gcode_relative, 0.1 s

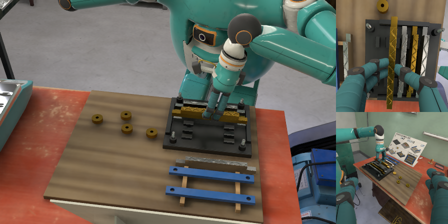R 247 -266 317, 63 71 -32, 78 -58 23, 126, tips 0 -75 146, 12 74 147, -12 74 147. L 458 94 88, 5 -21 -98, -97 -26 0, 6, tips 0 11 145, 12 -12 146, -12 -12 146. Base. Camera 1238 272 725, -73 -27 -63, -38 93 3

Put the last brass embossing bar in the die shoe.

T2 G91 G1 X0.0 Y0.0 Z0.0 A0.0 B0.0 C0.0 S0.0
